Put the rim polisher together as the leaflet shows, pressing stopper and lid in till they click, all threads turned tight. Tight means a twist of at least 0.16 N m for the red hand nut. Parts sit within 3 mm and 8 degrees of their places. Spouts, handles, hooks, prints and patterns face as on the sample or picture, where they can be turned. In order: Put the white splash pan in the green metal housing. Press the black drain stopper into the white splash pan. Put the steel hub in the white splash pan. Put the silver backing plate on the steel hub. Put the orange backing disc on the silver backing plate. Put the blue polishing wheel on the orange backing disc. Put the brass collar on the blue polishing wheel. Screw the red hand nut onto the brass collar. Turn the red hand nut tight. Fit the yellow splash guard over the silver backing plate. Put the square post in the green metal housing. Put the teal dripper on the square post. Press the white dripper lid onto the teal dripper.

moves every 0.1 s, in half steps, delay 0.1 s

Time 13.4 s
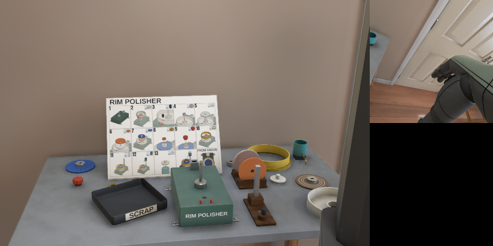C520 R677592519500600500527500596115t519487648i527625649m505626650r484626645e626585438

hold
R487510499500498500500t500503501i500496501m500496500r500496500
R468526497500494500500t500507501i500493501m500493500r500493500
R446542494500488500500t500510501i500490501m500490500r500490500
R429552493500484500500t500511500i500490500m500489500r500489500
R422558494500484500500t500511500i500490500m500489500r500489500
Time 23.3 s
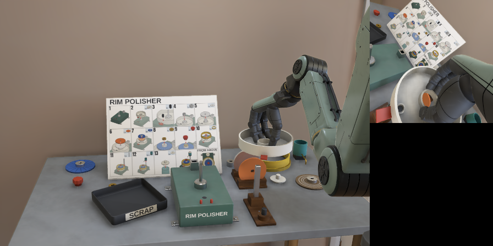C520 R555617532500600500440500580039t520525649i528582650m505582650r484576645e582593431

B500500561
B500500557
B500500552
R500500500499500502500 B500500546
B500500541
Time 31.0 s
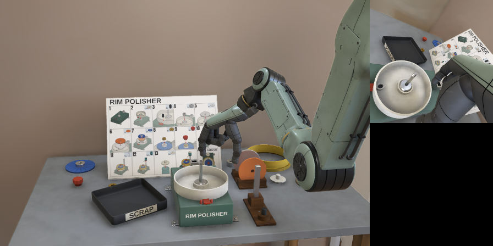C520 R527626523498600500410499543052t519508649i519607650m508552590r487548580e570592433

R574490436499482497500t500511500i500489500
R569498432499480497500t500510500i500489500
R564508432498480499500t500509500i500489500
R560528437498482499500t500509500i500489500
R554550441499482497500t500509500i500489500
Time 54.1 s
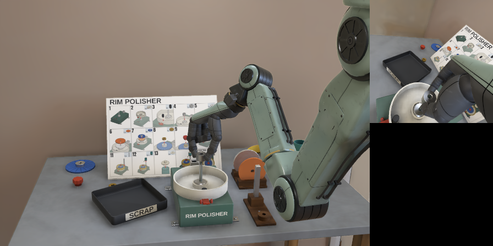C520 R511623516487597480419502559012t520534648i521577650m508554576r487551567e564616445

R500508500
R500508500
hold
hold
hold
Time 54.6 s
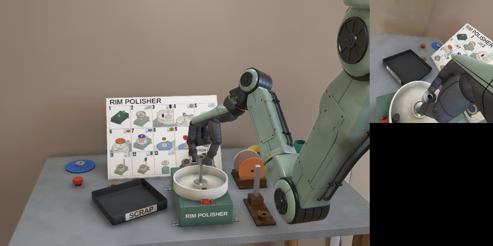C520 R511625516487597480419502559012t520534648i521577650m508554576r487551567e564617444

R500518500
R500536500
R500542500
R500540500
R500540500
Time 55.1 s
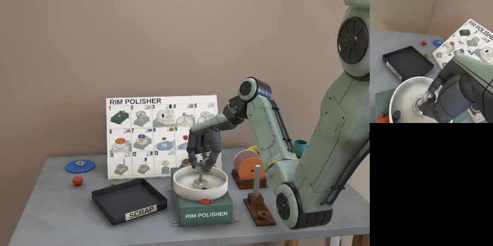C520 R511632516488597480419502558012t520534648i521577650m508554576r487551567e565618441

R500538500
R500528500
R500514500
hold
hold
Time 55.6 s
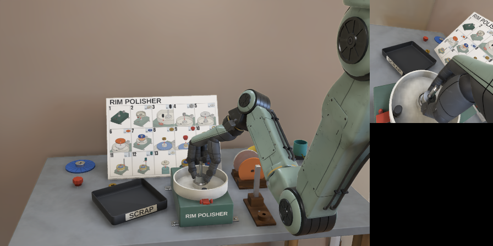C520 R511639516487597480419502558012t520534648i521577650m508554576r487551567e566620438

Rt501512497i502487496
Rt500499500i500499500
R500498500i500501500
R500496500
R500488500t500500499i500501500
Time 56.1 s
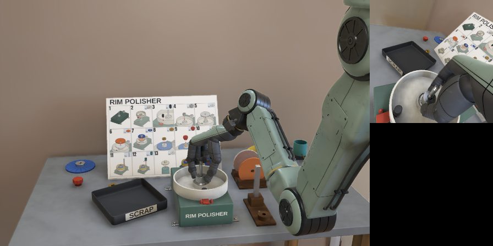C520 R511639516487597480419502559016t520532649i520578650m508554576r487551567e566620438

R502478501500498500500
R512466514509492495500t500496500i499505500m500500501r500500501
R523460527516484489500t500492501i499509500m500501504r500498506
R532470538521480487500t500489501i499511500m500498509r500497508
R538484547523476488500t500488501i500511500m500498509r500497508
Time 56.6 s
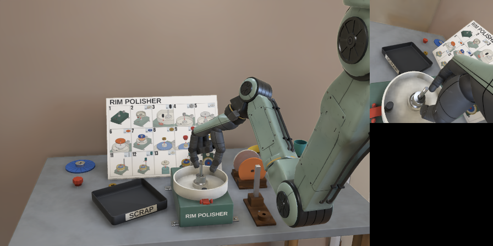C520 R515631520494599487414501552024t520527648i520585650m508554579r487550571e565618442

R542494549525474487500t500488500i500511500m499498508r500499506
R544498550527476488500t500489500i500511500m499500505r500500504
R545498548526476490500t500489500i500511500r500501503
R544498550526476491500t500489500i500511500
R544500550527476492500t500488500i500511500m500500501
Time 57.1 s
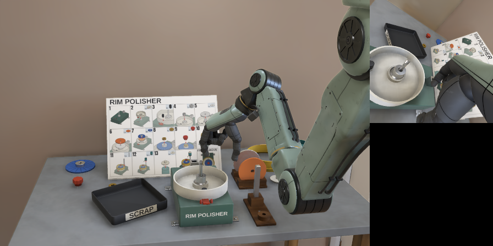C520 R527630535504599512405501530049t519510649i519602650m508552589r487548579e567615449

R545500548529476493500t500488500i500511500
R545498548530476496500t500488500i500511500
R547498548529476497500t500489499i500511499
R547500548529476497500t500491498i500510498
R547504548529476497500
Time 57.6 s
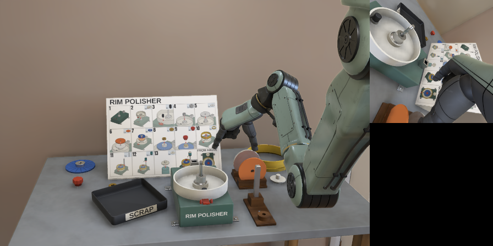C520 R540629550503592540400500507076t519491649i519621650m508552590r487549579e572613452

R547508548529476499500t500497499
R546512546528478501500
R535520535521482502500
R524526521514488502500
R510518511
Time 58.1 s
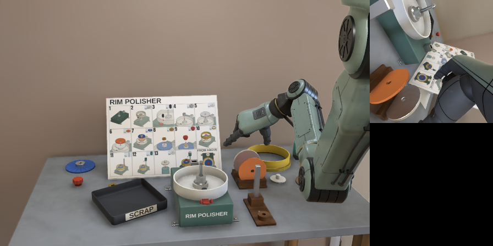C520 R551633562492580559401499487083t519487647i519625648m508552590r487549579e579611455

hold
hold
hold
hold
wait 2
R501516498
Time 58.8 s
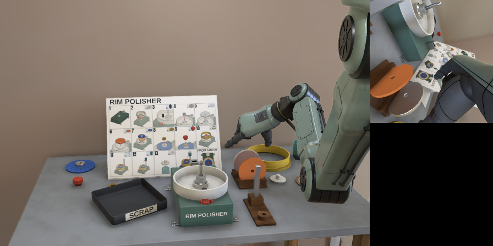C520 R552634563491579561401500486083t519487647i519625648m508552590r487549579e580611455

R501530498
R499536497
R498534499501498498500
R498532499
R500530500
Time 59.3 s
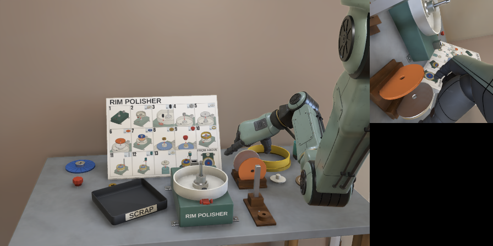C520 R551642563491579561401500485083t519487647i519625648m508552590r487549579e580612453

R500530500
R501530498
R501522498
R500514500
hold
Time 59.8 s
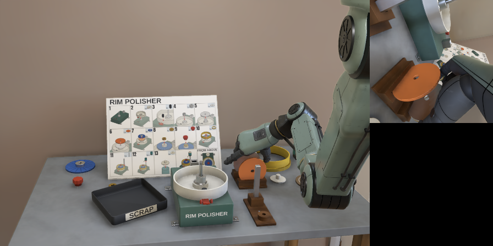C520 R551650563491579561401501485083t519487647i519625648m508552590r487549579e580613452

hold
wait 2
Rt500502501i500496502
Rt500509502i500491502
Rt500510502i500493502
Ri500497500
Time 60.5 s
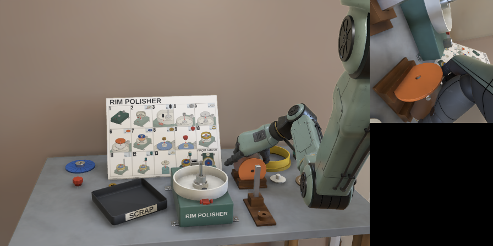C520 R551650563491579561401501485078t519489648i519621650m508552590r487549579e580613452

Rt500503500i500502499
Rt500502499
Rt500502499
Rt500503500
Rt500505500
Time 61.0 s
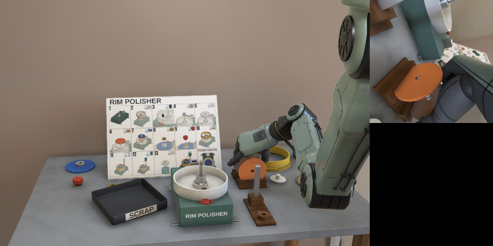C520 R551650563491579561401501485065t520498649i520612652m508552590r487549579e580613452

Rt500502500i500508498
Rt500507501i500502500m500500498r500500499
Rt500513501i500495501m500500496r500500496
Rt500516501i500489502
Rt501515501m501500496r500500496
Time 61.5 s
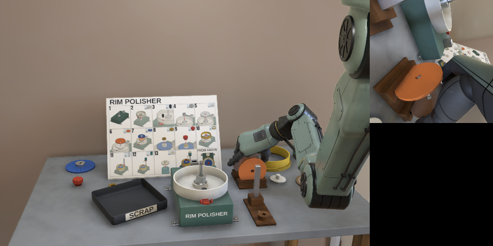C520 R552650563491579561401501485061t519503649i520613652m508552587r487549577e580613452

Ri500491501m501500496r500500497
Rr500500497
Rt501514500m500500496r500501497
Rm500500496r500501497
Rr500501497
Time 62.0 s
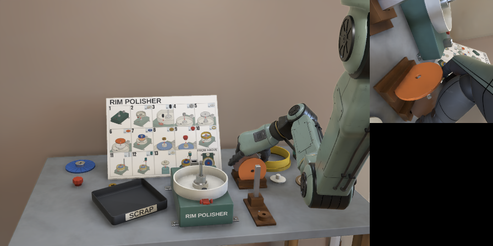C520 R552650563491579561401501485059t519504649i520612652m508553581r487549572e580613452

Rm500500497r500501497
R496496498
R496490498m500501497r500501498
R498480499t501515500i500489501r500501498
R500470500
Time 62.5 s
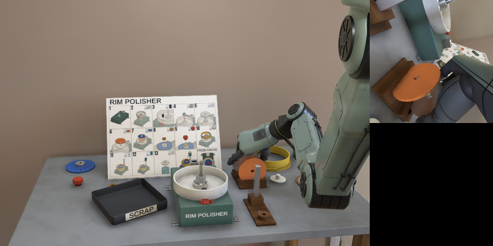C520 R551649563491579561401501485059t519505649i519613651m508553577r487551568e579613452

R500458500491506500500i501487501
R497446501481514498500
R494440499473518497500
R492440499470518498500
R489442495470518500500
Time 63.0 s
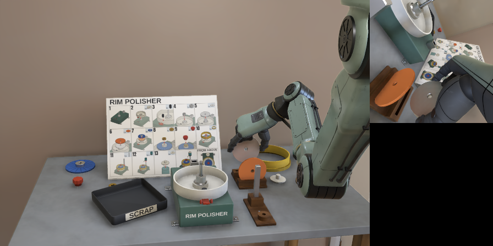C520 R551636562498587548400500495059t519506649i520613651m508554576r487551567e579610457

R487446490469518502500
R483450484469518502500
R478456480469518502500
R474462475471518503500
R471470472470518504500
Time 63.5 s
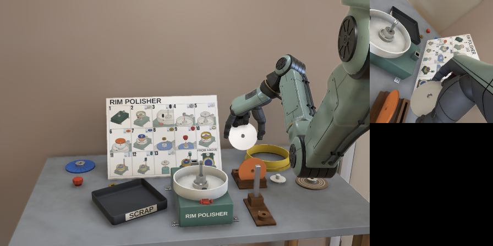C520 R546623557503598521401500513059t519506649i520613651m508554576r487551567e576602468

R469480467469518506500
R468486464471518507500
R468490464470518509500
R466492463470518509500
R466492463472518510500
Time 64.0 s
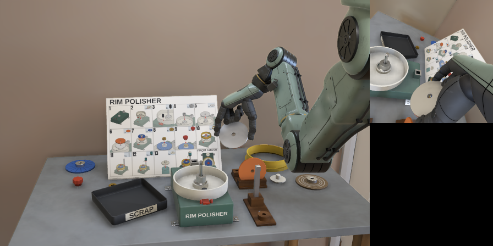C520 R537618546498600492405500530059t519506649i520613651m508554576r487551567e573600470

R468494464471518511500
R469492465472518514500
R470492463472518514500
R469494460472518514500
R468496462474518515500
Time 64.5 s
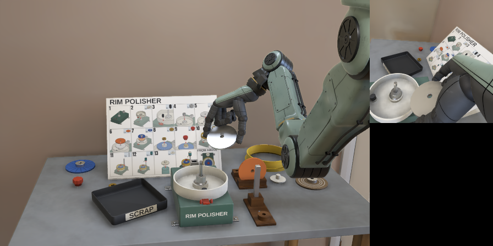C520 R528616535483593467411500547059t519506649i520613651m508554576r487551567e571602468

R468494462476518516500
R469496460475518518500
R471498461475518518500
R471504461474518519500
R470516463476518520500
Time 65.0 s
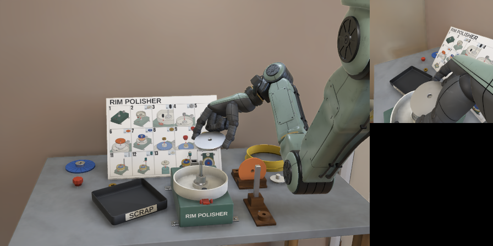C520 R518614523462579451421500561059t519506649i520613651m508554576r487551567e571608460

R474528465478518521500
R483534473481516518500
R491536485488510512500
R496528494493506506500
hold
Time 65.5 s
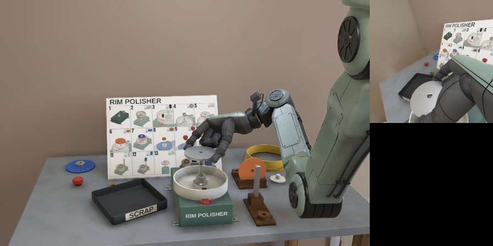C520 R512622516445563445430500571059t519506649i520613651m508554576r487551567e573616447

R500502500
hold
hold
R503504499503500499500
R503510497
R503512497503500499500
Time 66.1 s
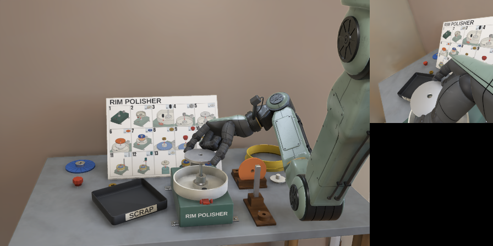C520 R512623516444563446430500572059t519506649i520613651m508554576r487551567e573617446

R503510499
R502508501
R500508500
R500510500
R501510498
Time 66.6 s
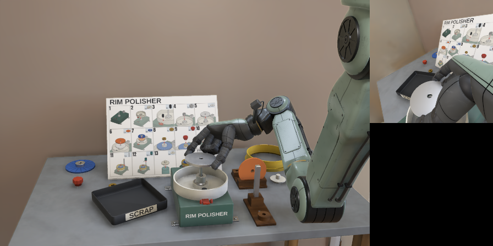C520 R513626516444564446430500572059t519506649i520613651m508554576r487551567e573617444

R500508500
hold
hold
R500500500
R500516500
R502534501
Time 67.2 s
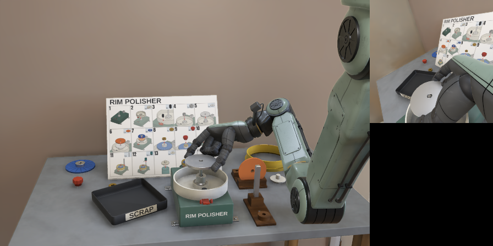C520 R513627515445564447430500572059t519506649i520613651m508554576r487551567e573618444

R502540501
R500536500
R499526502
R499514502
hold
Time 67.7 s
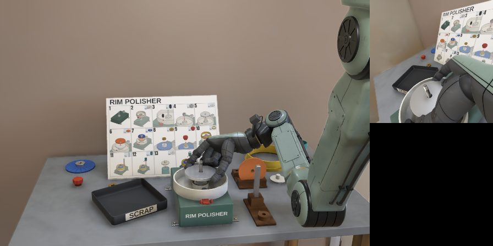C520 R513637515444564446430500572059t519506649i520613651m508554576r487551567e573618442

R502500501
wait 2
Rt501510500i500490501
R500498500t500503500i500497500
Rt500499500i500501500
R500496500
R502488501
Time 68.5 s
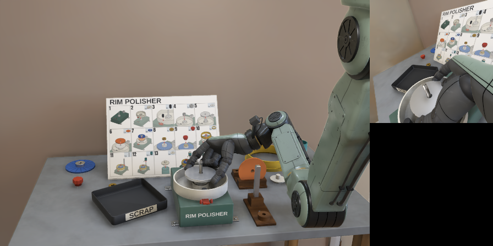C520 R513637515445564447430500572060t520504649i520614651m508554576r487551567e573618442

R502478501501498498500t500499500i500501500
R501468503508494492500t500497500i500503500
R502460505514488487500t500491500i500507499m500499504r500499504
R508460508519484482500t500486499i500507498m500498508r500499506
R514466513522482479500t500487498i500506498m500498509r500499507
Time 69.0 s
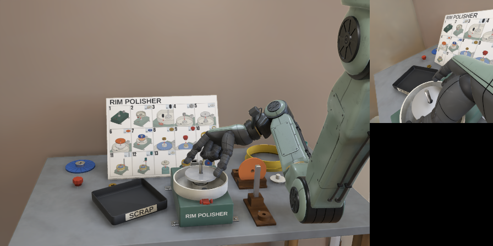C520 R513631516451570448427500569067t519500649i520619650m508553576r487551568e572617445

R519474517524480480500t500492499m500500507r500499507
R523482518525480482500m499501506r500499506
R526490520525482482500r500499505
R528496521525482482500r500499503
R526498520527482483500m500500501
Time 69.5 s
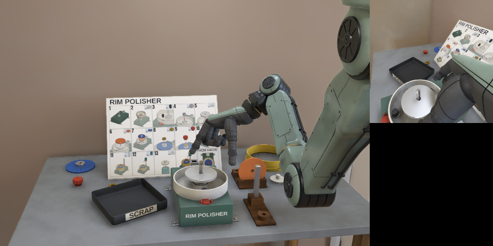C520 R520625521473588460416499555081t519487647i520622650m508552588r487549578e571612453

R526500520529480484500
R527502518529480484500m500500501
R527502518528482486500
R527502518529482489500
R529502519529482489500
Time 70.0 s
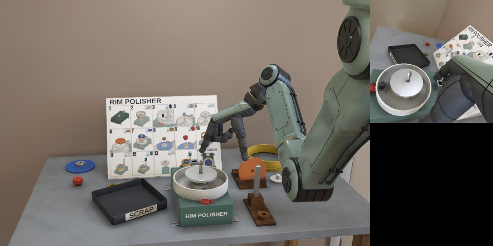C520 R528626528492598482408500539081t519487648i520622650m508552589r487548580e570611456

R529504519529482489500
R528504516530482491500
R530504517532482492500
R530504517531482494500
R530506517531482494500
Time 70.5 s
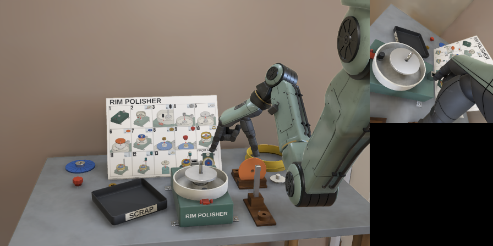C520 R537627534502599511402500522081t519487648i520622650m508552590r487548580e572613453

R531506518531482494500
R531506518530482496500
R531508518529482497500
R531508518531482498500
R531510518533482499500
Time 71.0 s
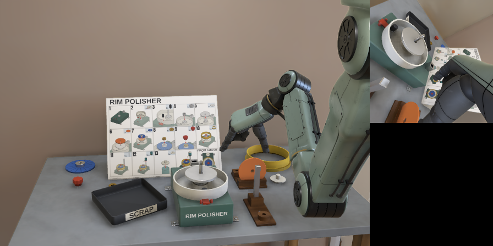C520 R546628541501592540400500504081t519487648i520622650m508552590r487548580e576616447

R531514518532482501500
R530520515530482502500
R521524511523486501500
R514526508516492503500
R507516505508496501500
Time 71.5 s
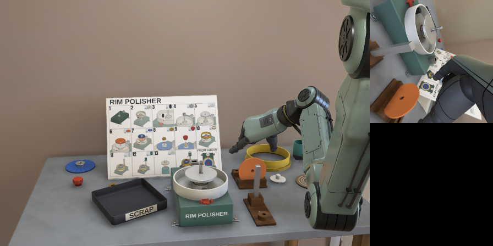C520 R553632546492577563401500487081t519487648i520622650m508552590r487548580e580619440

hold
R500500500
hold
R500502500
R498514499
R499530497
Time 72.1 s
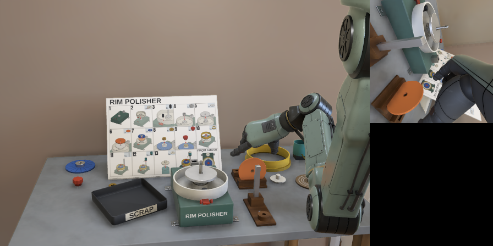C520 R554635547490574566401500485081t519487648i520622650m508552590r487548580e580620438

R499536497
R501536498502500501500
R501534498
R500532500
R500530500
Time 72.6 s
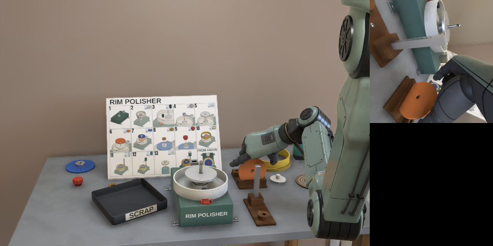C520 R554644547490574566401500485081t519487648i520622650m508552590r487548580e580621435

R500530500
R500524500
R500514500
hold
hold
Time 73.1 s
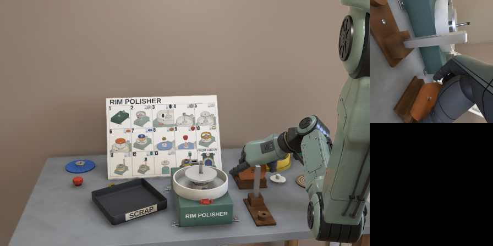C520 R554651547490574566401500485081t519487648i520622650m508552590r487548580e579622434

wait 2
Rt500507501i499497500
Rt500509501i499495500
Ri500496500
Rt500505500i500501499
Rt500505500i500504498
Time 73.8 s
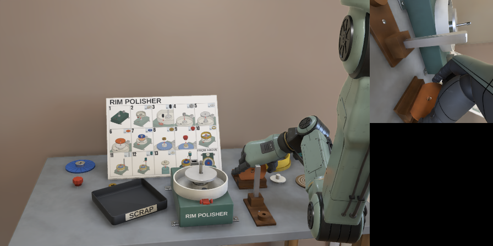C520 R554650547490574566401500485068t520496649i519613652m508552590r487548580e579622434

Rt500505500i500505498
Rt500505500i500510498
Rt500503501i500506499
Rt500508501i500498500m500500497r500500497
Rt500514501i500489502m500500496r500500496
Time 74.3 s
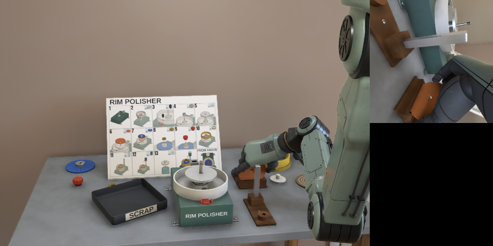C520 R554650547490574566401500485065t520501649i520617651m508552590r487548580e579622434

Rt500515500i500488502
Rt501515500i500490501m501500496r500500496
Ri500489501m501500496
Rr500500497
Rm500500496r500501497
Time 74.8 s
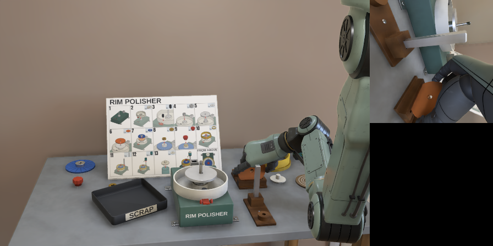C520 R554650547490574566401500485059t519505649i519612652m508552584r487549574e580622434

Rm500500496r500501497
Rr500501497
R498498499m500500497r500501497
R498492499
R498482499m500501498r500501498
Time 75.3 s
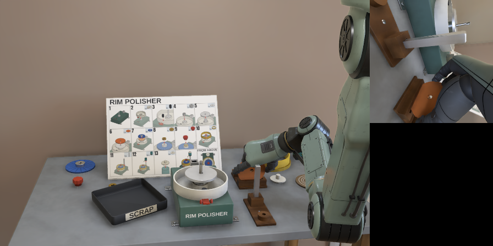C520 R554650547490574566401500485059t519505649i519612651m508553578r487550569e579622434

R500472500
R499462502494504498500
R496454500482512497500
R491450500473516497500
R489450500468518497500
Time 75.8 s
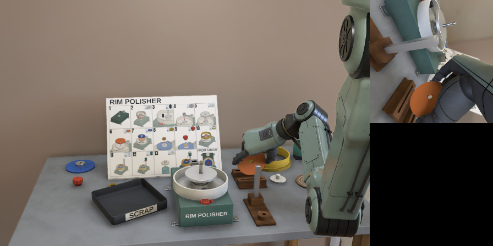C520 R553641546495580560400500491059t519505649i519613651m508553577r487551568e579620437

R486454496468518499500
R482458492469518502500
R476462490469518502500
R473466486469518502500
R471470485470518504500
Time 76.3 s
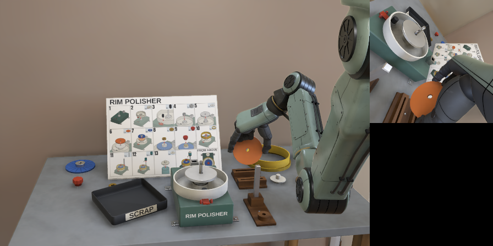C520 R549629543503594534400500509059t519505649i519613651m508553577r487551568e577615450

R469476482470518504500
R467482481469518506500
R465484480471518507500
R466486479470518509500
R466484479470518509500
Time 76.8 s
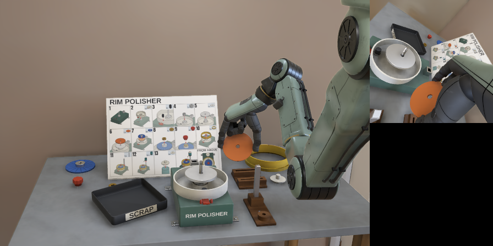C520 R540624537502600505403500526059t519505649i519613651m508553577r487551568e573610457

R468486479472518510500
R469488480471518511500
R468486479472518514500
R468488479472518514500
R468490478472518514500t499513500i501488502m500501499r500501500
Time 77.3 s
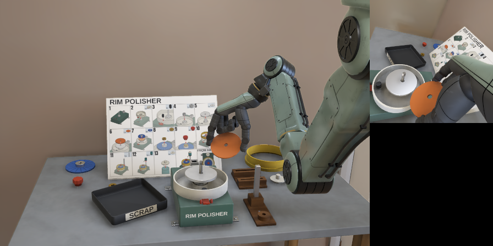C520 R530620530489597478410500543059t519505649i519613651m508553577r487551568e571608460

R468488478474518515500
R468488478474518515500t499514500i501487501
R470490478475518518500
R471494477474518519500
R469498476476518520500t502514500
